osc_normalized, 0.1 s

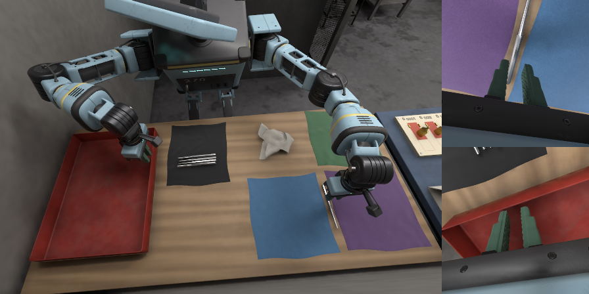R 494 -228 954, 0 0 -100, 99 -14 0, 17. L 684 390 908, 1 1 -100, 0 -100 -1, 20. Base. Camera 862 28 1597, -51 1 -86, 8 100 -4

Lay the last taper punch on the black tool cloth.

[0.000, 0.000, 0.000, 0.000, 0.000, 0.000, 0.69, -0.001, 0.000, -0.066, 0.000, 0.000, 0.000, 0.67, 0.000, 0.000, 0.000]
